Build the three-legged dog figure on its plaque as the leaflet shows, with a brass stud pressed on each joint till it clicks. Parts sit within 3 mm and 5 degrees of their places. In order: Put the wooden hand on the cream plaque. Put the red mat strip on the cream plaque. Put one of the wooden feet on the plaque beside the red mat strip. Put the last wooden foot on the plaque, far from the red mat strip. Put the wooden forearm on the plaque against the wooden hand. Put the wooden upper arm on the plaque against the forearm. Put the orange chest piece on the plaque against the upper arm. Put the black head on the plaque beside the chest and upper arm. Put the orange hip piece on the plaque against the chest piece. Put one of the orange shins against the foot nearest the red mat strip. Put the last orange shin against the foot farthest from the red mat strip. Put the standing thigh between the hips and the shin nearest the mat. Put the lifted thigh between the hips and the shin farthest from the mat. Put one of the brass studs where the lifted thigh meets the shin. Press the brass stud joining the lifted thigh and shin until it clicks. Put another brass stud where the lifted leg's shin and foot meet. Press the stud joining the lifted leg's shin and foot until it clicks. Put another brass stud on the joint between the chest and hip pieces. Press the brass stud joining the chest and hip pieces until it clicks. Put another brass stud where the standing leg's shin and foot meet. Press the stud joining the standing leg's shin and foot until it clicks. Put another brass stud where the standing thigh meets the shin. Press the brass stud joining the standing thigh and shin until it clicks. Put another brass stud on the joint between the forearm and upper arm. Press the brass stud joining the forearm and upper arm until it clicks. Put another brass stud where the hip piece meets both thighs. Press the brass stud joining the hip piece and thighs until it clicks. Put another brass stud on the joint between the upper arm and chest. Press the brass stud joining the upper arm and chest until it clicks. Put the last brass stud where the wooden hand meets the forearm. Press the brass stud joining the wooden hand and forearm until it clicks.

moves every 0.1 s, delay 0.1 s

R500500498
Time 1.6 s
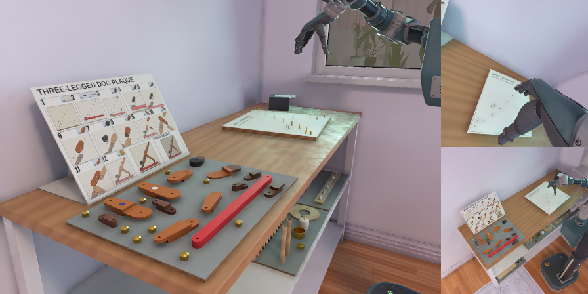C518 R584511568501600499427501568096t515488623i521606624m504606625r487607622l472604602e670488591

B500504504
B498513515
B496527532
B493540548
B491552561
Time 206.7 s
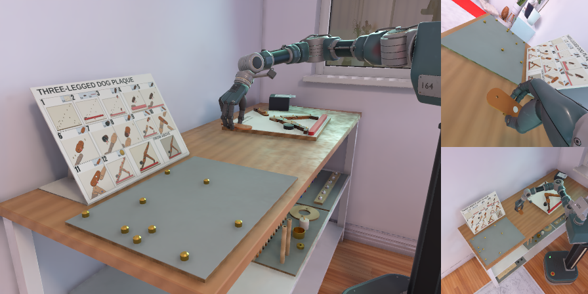C518 R513570528501600501434502425034t515523624i524572625m506570625r490543556l478542551e596508589

hold
hold
R502487500500501500500
R503473502500502500500
R505457508500504501500
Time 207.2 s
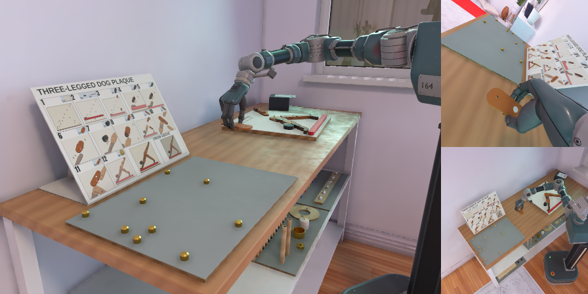C518 R514567528501600501433501426034t515523624i524572625m506570625r490543556l478542551e597507590

R509450515500506500500
R514449529500507500500
R520457542500507500500
R525472554500507500500
R527485559500507500500
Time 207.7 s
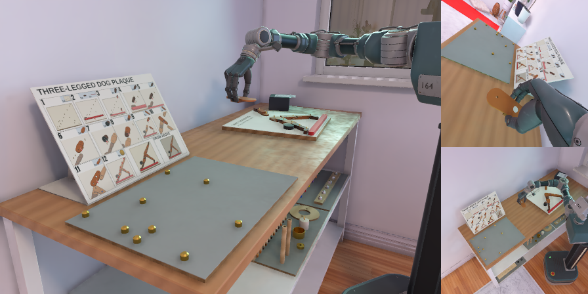C518 R520545542500600501426501433034t515523624i524572625m506570625r490543556l478542551e611503596

R528495562500507500500e547497513
R528498562500507500500
R528500562500507500500
R528500562500507500500
R528500563500507500500
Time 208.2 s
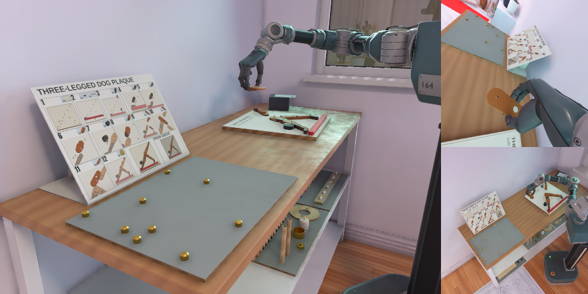C518 R533543574500600500418500443034t515523624i524572625m506570625r490543556l478542551e634502601

R528499563501507500500
R528499562501507499500
R528500562500507499500
R527501561500507500500
R527503561500507500500
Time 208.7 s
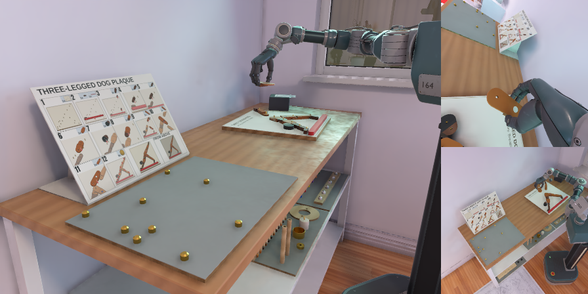C518 R548543607500600500411500454034t515523624i524571625m506570625r490543556l478542551e647502601

R526513558500507500500
R523526553500507500500
R518542543501507500500
R513553531501507500500
R508556518501507500500
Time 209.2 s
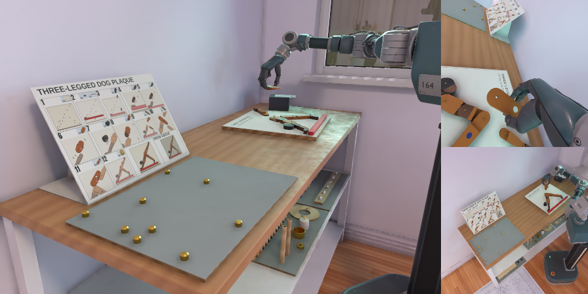C518 R559556634500600500406500465034t515523624i524571625m506570625r490543556l478542551e649508601

R504551509501506500500
R502540503501504500500
R500528500
R500514498
hold
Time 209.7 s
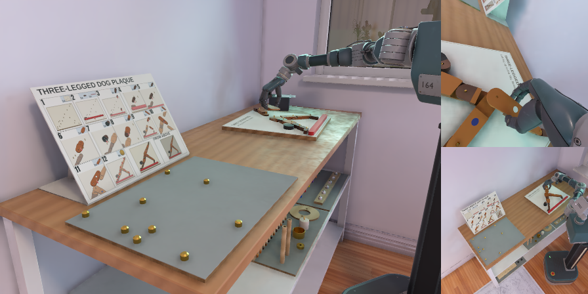C518 R561578638500600500404500472034t515523624i524572625m506570625r490543556l478542551e648514600

hold
hold
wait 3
R500498499
hold
R500498498
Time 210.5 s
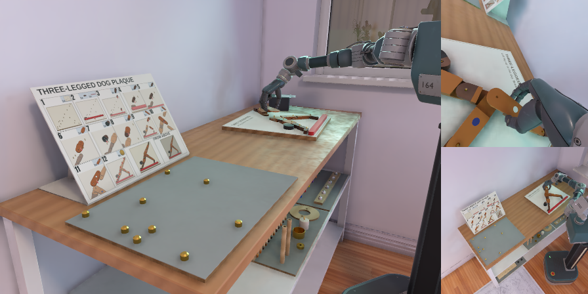C518 R561578638500600500404500472034t515523624i524572625m506570625r490543556l478542551e648514600

hold
hold
R498506499
R497512499
R497510498
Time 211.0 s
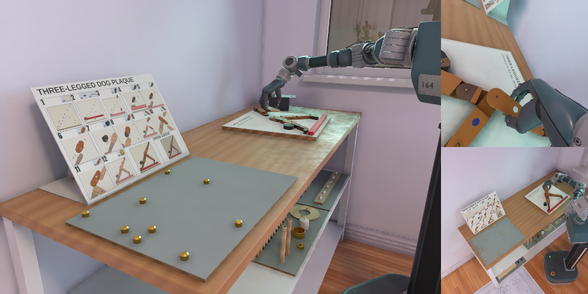C518 R561579638500600500404500472034t515523624i524572625m506570625r490543556l478542551e647515600

R499503498
hold
hold
hold
R500500499
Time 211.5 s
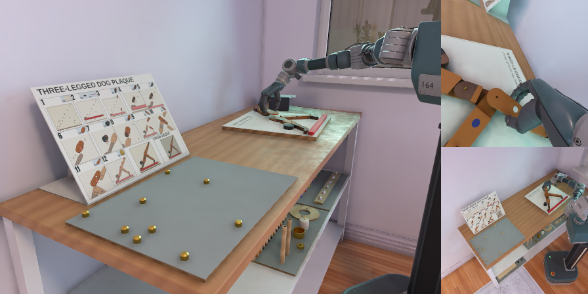C518 R560581637500600500404500472034t515523624i524572625m506570625r490543556l478542551e647516600

R501501499
R501502499
R500503499
R500504498
R500504498i498488497
